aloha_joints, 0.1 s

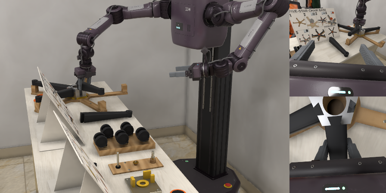R joints 83 39 -107 67 -75 -8 27, 556 -351 91, 0 -23 -97, -100 -4 1, 41. L joints 6 108 -68 129 41 31 -116, 380 242 279, 61 -78 -15, -79 -61 -2, 110. Torso joints 756. Base. Camera 1484 1618 735, -53 -79 -31, -83 56 0
[0.111, 1.891, -1.194, 2.248, 0.724, 0.544, -2.026, 1.00, 1.453, 0.688, -1.861, 1.163, -1.306, -0.148, 0.465, 0.37, 0.756, 0.000, 0.000, 0.000]

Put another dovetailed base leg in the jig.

[0.111, 1.891, -1.195, 2.248, 0.724, 0.544, -2.026, 1.00, 1.444, 0.684, -1.861, 1.153, -1.296, -0.147, 0.460, 0.26, 0.756, 0.000, 0.000, 0.000]
